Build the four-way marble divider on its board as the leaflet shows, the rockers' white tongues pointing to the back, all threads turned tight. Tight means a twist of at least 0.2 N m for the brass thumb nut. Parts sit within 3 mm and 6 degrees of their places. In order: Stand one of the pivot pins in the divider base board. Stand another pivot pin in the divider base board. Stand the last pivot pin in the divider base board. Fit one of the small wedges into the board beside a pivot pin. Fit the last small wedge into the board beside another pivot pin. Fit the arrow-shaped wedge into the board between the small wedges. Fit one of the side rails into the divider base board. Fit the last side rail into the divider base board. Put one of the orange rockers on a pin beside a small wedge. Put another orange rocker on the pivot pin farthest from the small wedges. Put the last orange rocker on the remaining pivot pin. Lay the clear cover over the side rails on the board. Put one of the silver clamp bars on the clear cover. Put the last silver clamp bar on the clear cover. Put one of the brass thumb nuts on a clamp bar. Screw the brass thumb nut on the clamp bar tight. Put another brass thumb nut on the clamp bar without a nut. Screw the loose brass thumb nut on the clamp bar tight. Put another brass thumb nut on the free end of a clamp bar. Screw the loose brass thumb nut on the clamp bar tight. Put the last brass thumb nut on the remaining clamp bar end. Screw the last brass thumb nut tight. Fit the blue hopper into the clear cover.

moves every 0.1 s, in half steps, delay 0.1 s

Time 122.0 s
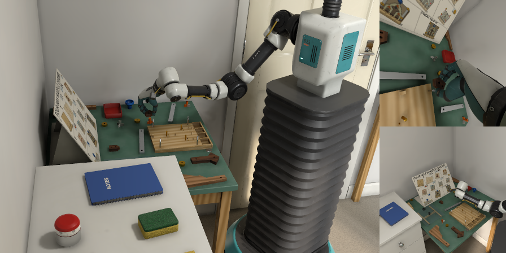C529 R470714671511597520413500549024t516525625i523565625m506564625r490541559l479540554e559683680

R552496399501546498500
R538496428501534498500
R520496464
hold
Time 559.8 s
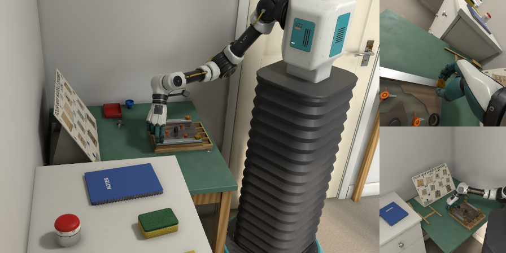C529 R483723635499600501500501400025t515527624i524567625m506567625r490540561l479539556e548667703

R501494498501386498500r500500502
R503494497501384498500t500499500r500500502l500500502
R503492497499404497500r500500502
R505494497499446497500
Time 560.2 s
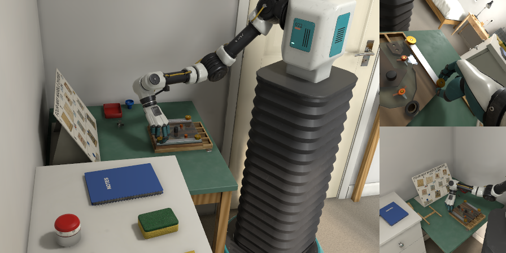C529 R482723635499600500569501428026t515526624i524567625m506567625r490540564l478539558e536663685

Rr500501502l500500501
hold
hold
R502496501502508501500t500505500i500496500m500495500
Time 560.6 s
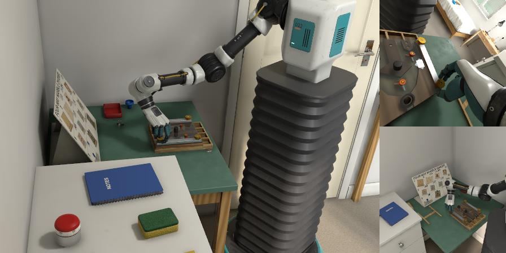C529 R483723635500600499579500438026t515526624i524567625m506567625r490540566l478539559e533661677

R503496499502522501500
R502498501500558500500i500496500
R502498501500592500500t501508498i499497499m500497498r500500499
R503498503500610500500t502520493i498492497m500493496r500500497l501501498
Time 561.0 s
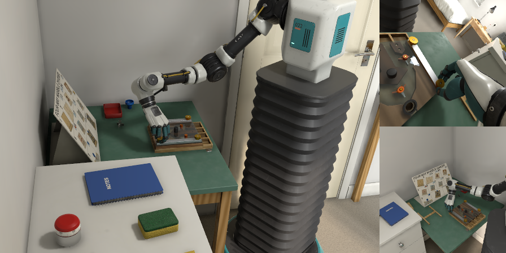C529 R482723635500600501560500420020t514529624i524565625m506563625r490541566l478539559e535662682

R504496501499610502500t504525491i498489496m499490495l501501497
R504496499497606501500t504522492r500500497
R505496497497604501500t505523491i498486495m499488495r500500497l501500498
R503496497497602501500l501500498
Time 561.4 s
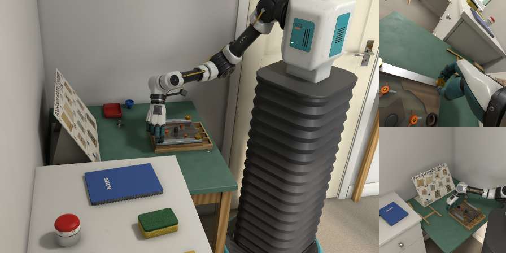C529 R482723636500600501490501400017t514532623i524565625m505563624r490541563l479540556e547667702

R503494497499602502500i498486496r500500497l500500498
R503494497499604502500t504522492i499487496m500490496l500500498
R501494496501606503500t504521493r500501497l500500498
R501494496501608503500t504519494i498488497m500491497l500501498
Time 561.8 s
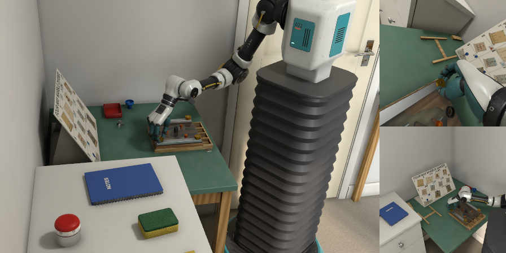C529 R483723636501600500428500430017t514532624i524564625m505562624r490540559l479540554e561673702

R499496496502612501500t504518494i498490497m500492497r500501498l500501498
R499496496502618501500t504516495m500494498r500501498
R499496496502622501500t503514496i499493498m500495498l500501499
R499496496502626501500t503513496m500496498r500501499
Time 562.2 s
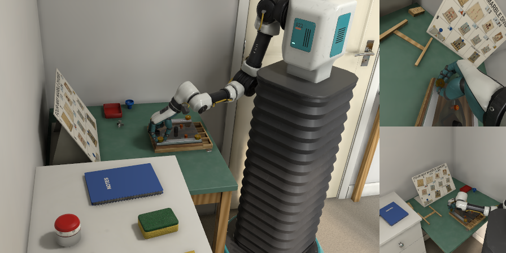C529 R483723636501600499400501500017t514530624i524564625m506562625r490542557l478541552e572679685

R499496497502626501500t503512496i499494498
R499496497504626501500t503512497m500497499
R499494497504624501500t503515496i499494498m500496499
R499494497503624499500t504519494i498492498m500495498
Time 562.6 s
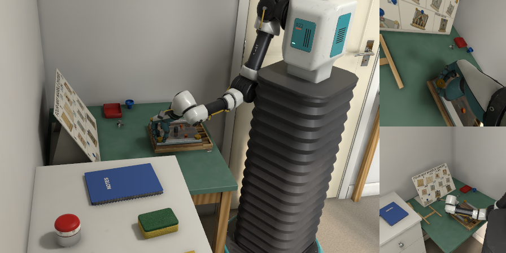C529 R483724635500600499434501576018t514529624i524563625m506562625r490542556l478541551e568677664

R499494497503626499500t505520494m500494498
R498494499503628499500t505519494r499501499
R498494499503606499500t505518494
R499494502503558499500t505517495
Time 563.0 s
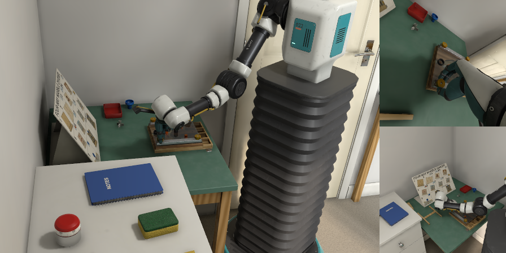C529 R483724635500600499514501599018t513530624i523564625m506562625r490543556l478541551e551667650

R499494502500520500500t505516495
Rt505515496i499492498m500494498
Rt505514496
R499494502t504511497i499494498m500496498
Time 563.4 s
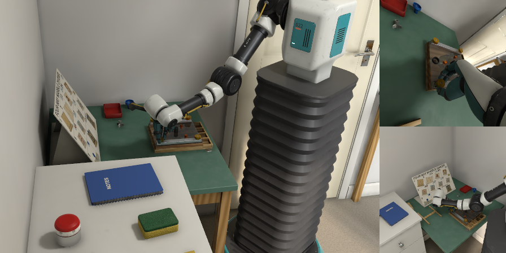C529 R483723635500600500529500596018t513530624i523564625m506562625r490543556l478541551e545662647

R499494502502492501500t501505499i500498499m500499499
R499496502502478501500t500499500i500501500m500501500
R499496502500442500500t500498500i500503500m500503500
R500496500498404499500t500498500i500503500m500503500
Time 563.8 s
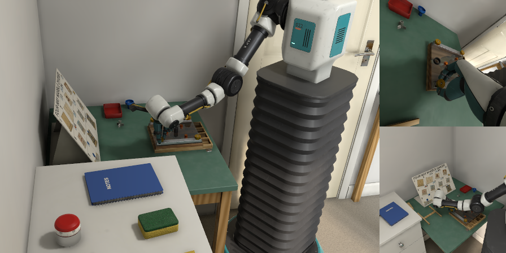C529 R483723635500600500519500598021t513529624i523565625m505564625r490543556l478541551e547663648

R504496501500382500500
R506496500501376503500i500501500
R504496501501376503500
R504498499500376500500i500499500
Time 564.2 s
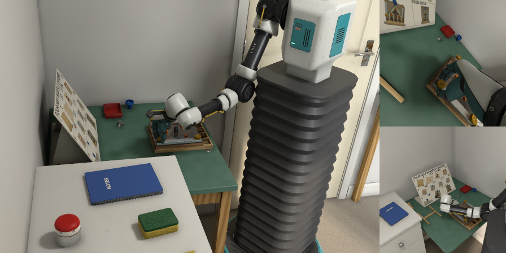C529 R483723635500600500444500583026t514526624i523568625m505566625r489543556l478541551e562674658

R502498501500374500500
R502498501499376502500
R502496501499376502500t500501499
R501496498497376501500
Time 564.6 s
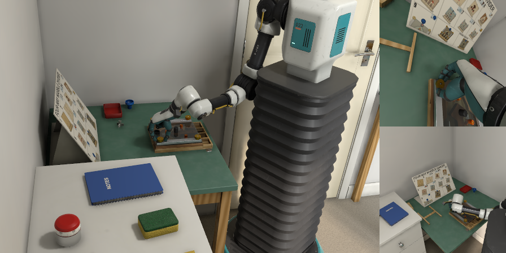C529 R483723635500600501401500513025t513527624i523567625m505566625r489543556l478541551e572680676

R501496496498380499500m500501500r500499501l500500501
R501496496498388499500
R501498498498394499500
R501498498498396499500t501499501i500501500r500498503l501498503
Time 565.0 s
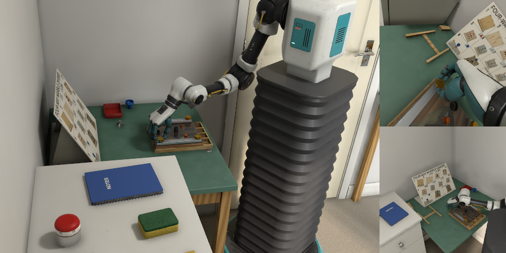C529 R483723635500600501422501438025t514527623i523567625m505567625r490542557l478541552e567677696

R503498499499400497500r501497503l501499503
R501496498499400497500r501498503
R501496498499400497500m501501500r500500502l500500502
R501494498497398497500r500501505
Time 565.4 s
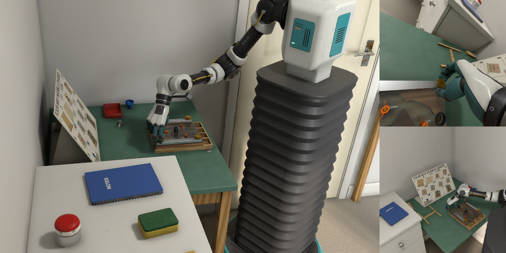C529 R483724635499600501480501402026t514526624i523568625m506567625r491540560l478540555e553669704

R501496498499394497500l500500502
R501496498499388497500
R501494496499384497500r500500502l500500502
R503492497499398496500
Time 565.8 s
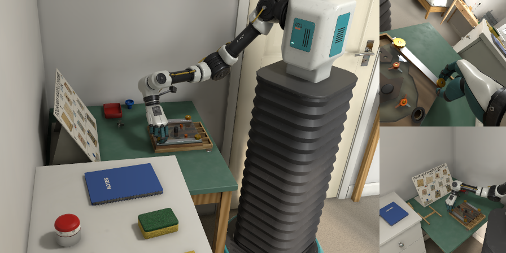C529 R482724636499600500551501414027t514526624i523568625m506568625r490540565l478540557e540665692

R506492496499438496500
R505494497501476498500i501499500l501499502
hold
hold
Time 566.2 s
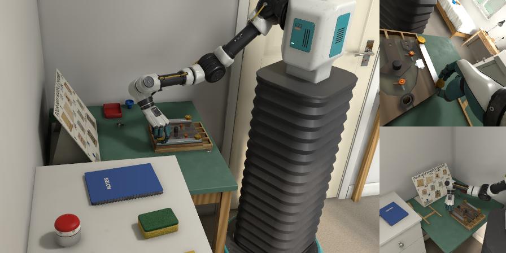C529 R482723635500600499579500438027t514526624i524567625m506568625r490540566l479539559e533661677

R504496501
hold
R503496499500504500500t501505500i500495500m500495500
R502496501500510500500
